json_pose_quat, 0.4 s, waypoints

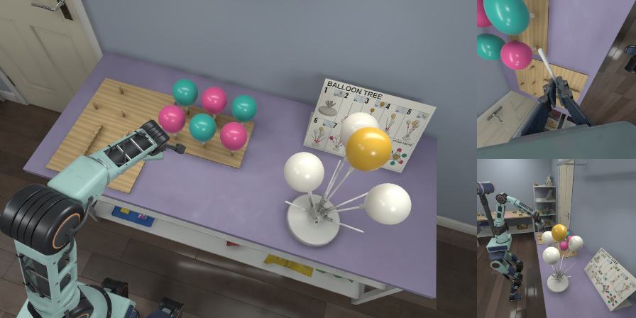R 540 19 255, 32 31 -89, -83 -36 -43, 5. Base. Camera 62 -378 1225, 48 10 -87, 29 -96 5
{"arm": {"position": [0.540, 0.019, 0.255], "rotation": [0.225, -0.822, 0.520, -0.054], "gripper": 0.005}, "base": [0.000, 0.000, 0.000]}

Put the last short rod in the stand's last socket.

{"arm": {"position": [0.495, -0.121, 0.290], "rotation": [0.207, -0.857, 0.427, -0.202], "gripper": 0.000}}
